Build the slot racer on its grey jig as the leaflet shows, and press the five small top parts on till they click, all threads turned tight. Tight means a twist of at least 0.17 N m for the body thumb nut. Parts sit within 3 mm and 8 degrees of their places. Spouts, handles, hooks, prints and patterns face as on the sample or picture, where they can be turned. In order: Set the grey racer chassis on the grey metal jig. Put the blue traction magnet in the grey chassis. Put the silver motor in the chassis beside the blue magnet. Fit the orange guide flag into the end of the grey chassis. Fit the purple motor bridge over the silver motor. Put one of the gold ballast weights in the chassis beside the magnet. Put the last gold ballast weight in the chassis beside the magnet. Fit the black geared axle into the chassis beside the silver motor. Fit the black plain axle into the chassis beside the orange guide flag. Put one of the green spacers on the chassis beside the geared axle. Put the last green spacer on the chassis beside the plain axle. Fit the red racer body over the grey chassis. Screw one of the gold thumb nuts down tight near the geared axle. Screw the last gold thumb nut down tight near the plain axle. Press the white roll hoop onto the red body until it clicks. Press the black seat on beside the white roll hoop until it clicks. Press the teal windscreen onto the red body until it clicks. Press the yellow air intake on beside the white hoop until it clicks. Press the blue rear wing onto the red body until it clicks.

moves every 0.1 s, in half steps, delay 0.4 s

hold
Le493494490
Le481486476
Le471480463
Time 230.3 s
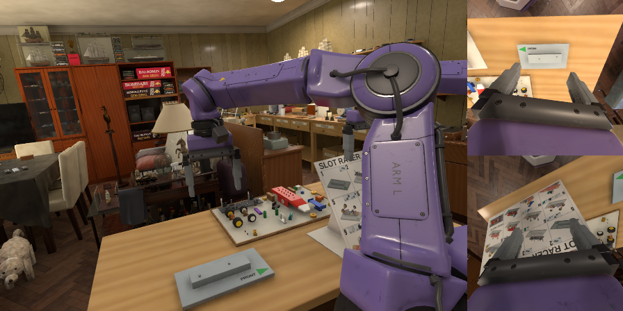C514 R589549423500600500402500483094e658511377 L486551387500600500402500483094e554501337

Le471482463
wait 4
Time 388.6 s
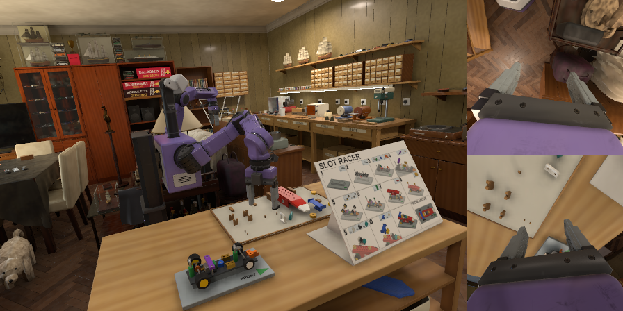C514 R519592450500600500590500457072e510531533 L462551709500600500460500592094e422497635

R559506598502456499500e475508563
R559506598502456499500e473508560
R559506598500456500500e474508552
R557506595502456499500e475508545
R551506582502458499500e480508536
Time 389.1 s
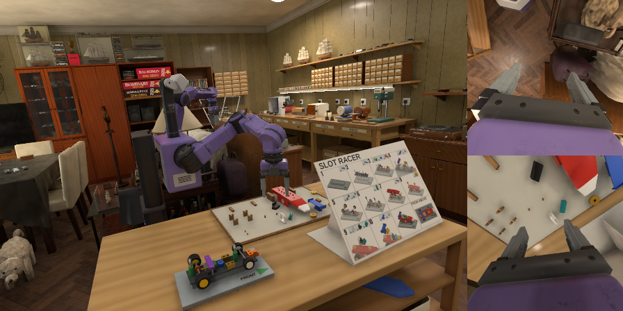C514 R533593472500600500600500490072e506532551 L462551709500600500460500592094e422497635

R541504567502462499500e484508528
R532506551500472500500
R524508540500482500500
R518514529
R511520519
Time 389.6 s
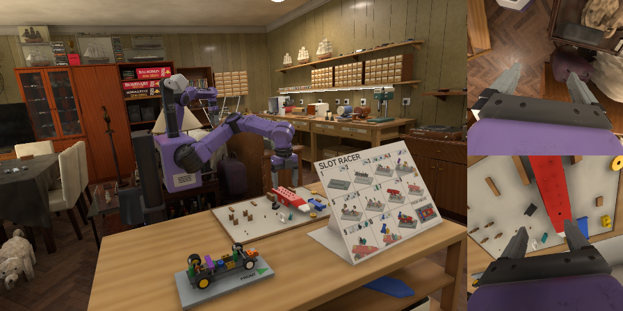C514 R546595493500600500597500525072e500534563 L462551709500600500460500592094e422497635

R507516510
R502508504
hold
hold
hold
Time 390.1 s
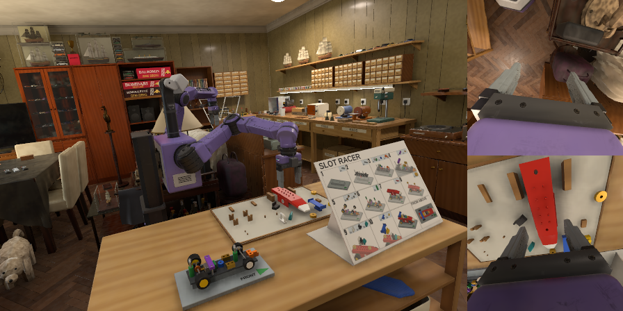C514 R551597502500600500593500538072e498536567 L462551709500600500460500592094e422497635

R497512504
R494526505
R491542509
R490550507500502500500e503526512
R494552505e507530510
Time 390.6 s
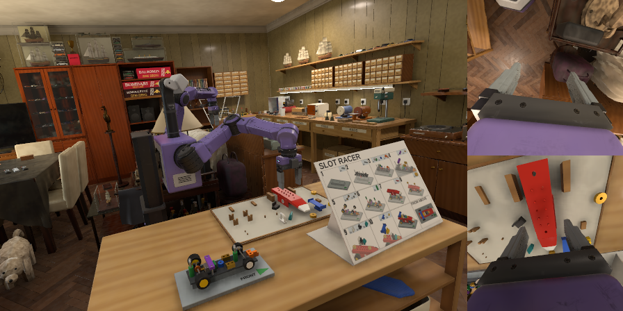C514 R552598503500600500593500538072e498536567 L462551709500600500460500592094e422497635

R496550502e508528507
R500540500e508522503
R500530500
hold
R498506501
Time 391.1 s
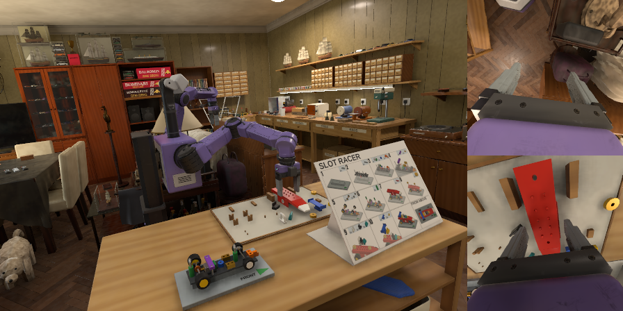C514 R550608504500600500593500537072e499540569 L462551709500600500460500592094e422497635

hold
R500500500500500500482
hold
hold
hold
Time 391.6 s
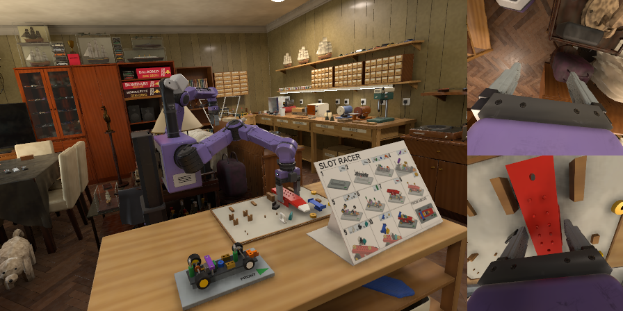C514 R550613504500600500593500537072e500544570 L462551709500600500460500592094e422497635

R500498500
R500490500500500500494
R500478500
R500466500
R497458499
R490452489
R481452476500498500500e497480490
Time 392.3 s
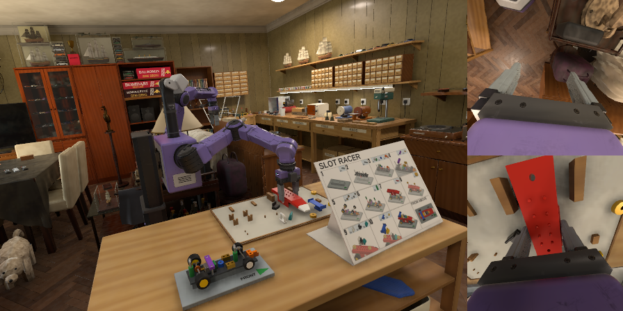C514 R550613504500600500593500537059e500543570 L462551709500600500460500592094e422497635

R470464461500486500500e503486488
R461478452500472500500e508494485
R448488434500462500500e515494477
R436490418500458500500e522494467
R426488407500456500500e526492458
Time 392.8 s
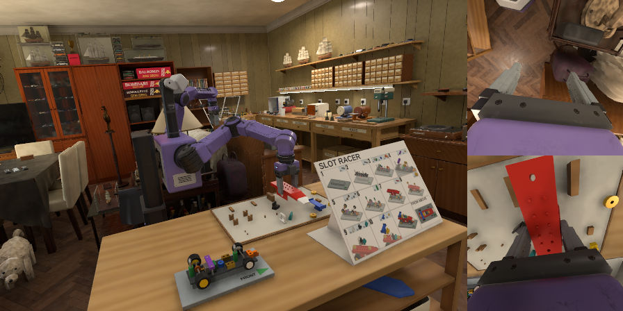C514 R549604503500600500593500537059e498538569 L462551709500600500460500592094e422497635

R422488402498456501500e530496452
R423488402498456501500e531496445
R424488403498454501500e532496438
R427488404499454503500e531496431
R430488405498454501500e530496425
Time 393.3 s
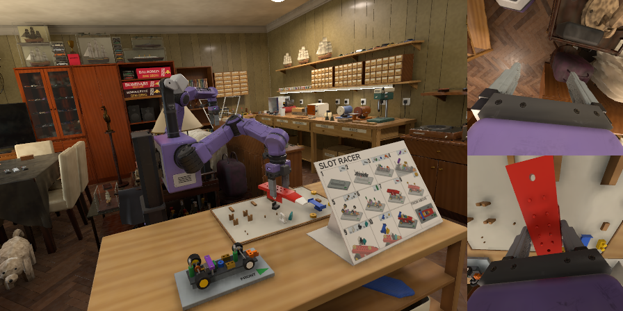C514 R537600487501600501579499561059e502537563 L462551709500600500460500592094e422497635

R431488404498456501500e527496418
R434488405498456501500e522496413
R435488403498456501500e519498406
R436488400498456501500e514498400
R437486393498456501500e507498392
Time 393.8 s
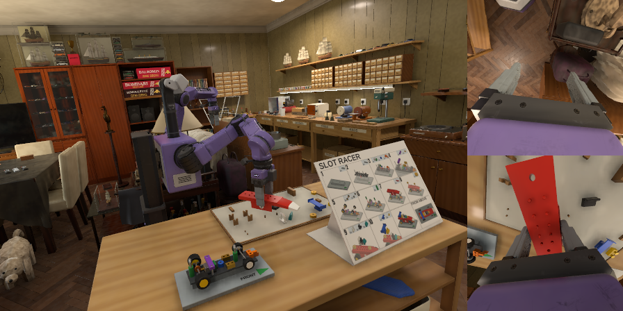C514 R520597466500600501553499585059e509535548 L462551709500600500460500592094e422497635

R437486388498456501500e499500387
R438486386500454500500e490502383
R440488387499454498500e482502384
R445488387497454499500e474504386
R448488389497456499500e466504394
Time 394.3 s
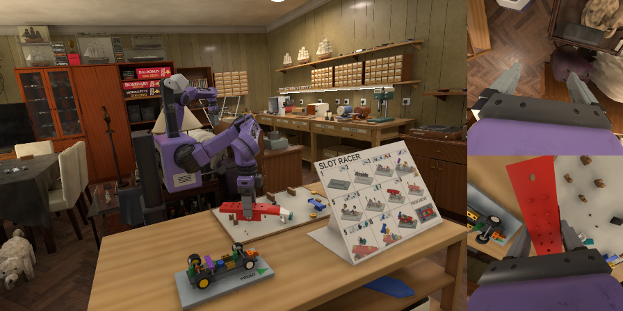C514 R505594444499600501521499598059e512534527 L462551709500600500460500592094e422497635

R455490404498458501500e465508406
R465490419498462501500
R474494437497466499500
R481500451497474499500
R483510460497484499500
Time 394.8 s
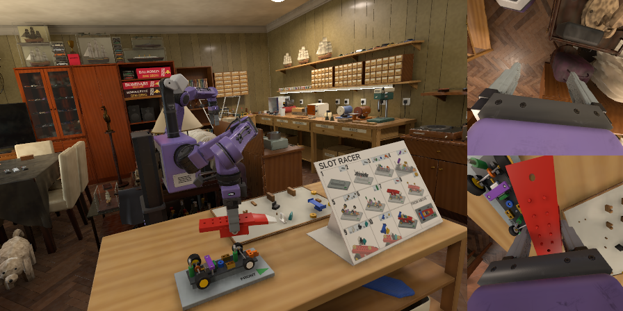C514 R491592418500600501486499599059e507534500 L462551709500600500460500592094e421497635

R484520463
R489528472500498500500
R493530486
R498520496
hold
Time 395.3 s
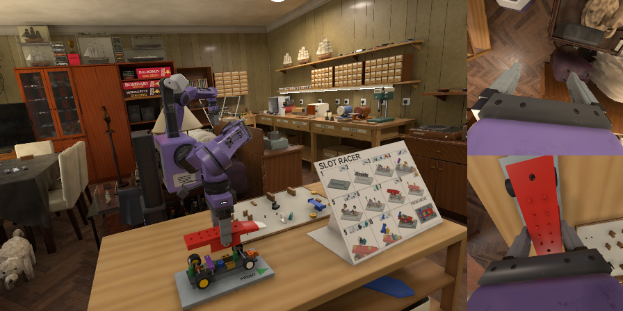C514 R485591404499600500463500593059e501536487 L462551709500600500460500592094e422497635

hold
R500498500
hold
R499502498
R500506500
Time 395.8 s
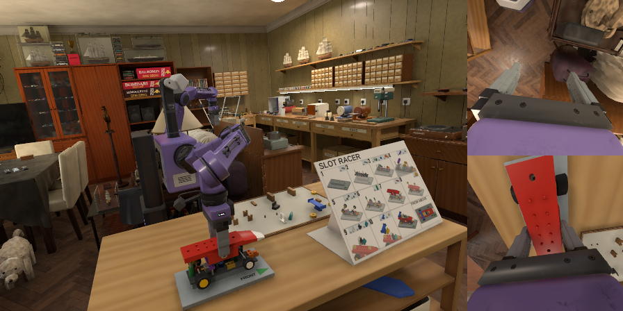C514 R483597401499600500462500592059e499538483 L462551709500600500460500592094e422497635

R500512500497500499500
R501516502
R500518500e507514501
R498520501
R497520499
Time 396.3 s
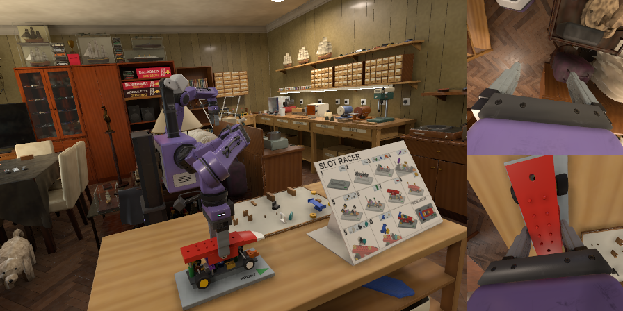C514 R483597400499600500462500592059e499538483 L462551709500600500460500592094e422497635

R500514500
R504506503
R505498502
R504496503
R500502500
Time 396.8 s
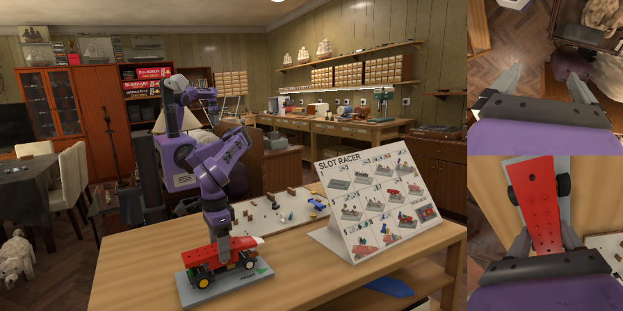C514 R483601400500600499462501592059e500541483 L462551709500600500460500592094e422497635

R498510501
R498516501
R498516501
R500514500
R500510500
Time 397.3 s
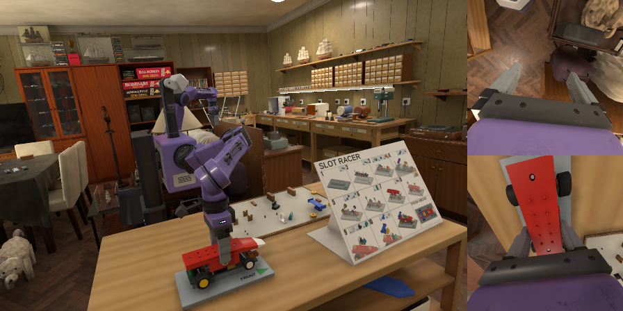C514 R483602400500600499462501592059e501541483 L462551709500600500460500592094e422497635

R500504500
R500502500
R500500500
hold
hold
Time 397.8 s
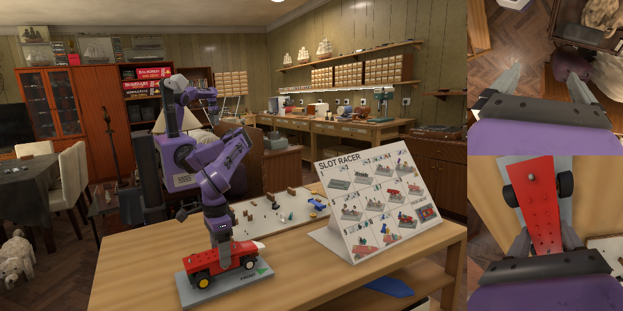C514 R483605401500600499462501593059e501542483 L462551709500600500460500592094e422497635

R500500500500500500513
hold
hold
R500500500
R500498500
